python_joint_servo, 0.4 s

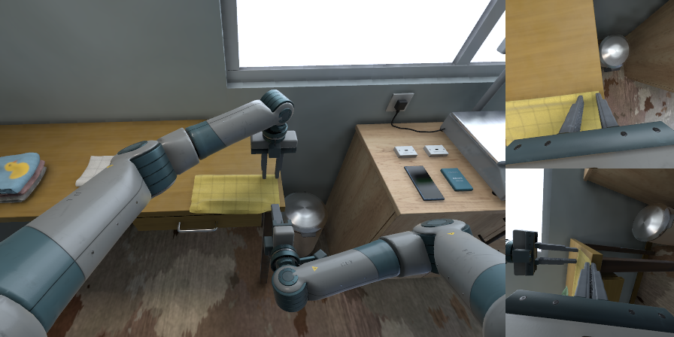R joints 43 29 -105 123 -35 -100 9, 525 -93 846, 94 -1 -33, -33 0 -94, 3. L joints 66 -2 -73 65 61 -94 62, 650 -90 863, 0 0 -100, -1 -100 0, 30. Torso joints 766. Base. Head -3 49. Camera 134 -5 1488, 66 -3 -75, -5 -100 0
right.servo_j([0.745, 0.506, -1.824, 2.139, -0.609, -1.745, 0.152])
right.gripper.move(0.003)
left.servo_j([1.149, -0.029, -1.282, 1.136, 1.060, -1.643, 1.075])
left.gripper.move(0.030)
torso.move(0.766)
base.move(0.000, 0.000, 0.000)
head.move(-0.050, 0.851)

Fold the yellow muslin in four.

right.servo_j([0.750, 0.503, -1.837, 2.133, -0.601, -1.748, 0.163])
right.gripper.move(0.000)
left.servo_j([1.138, -0.033, -1.287, 1.121, 1.050, -1.627, 1.067])
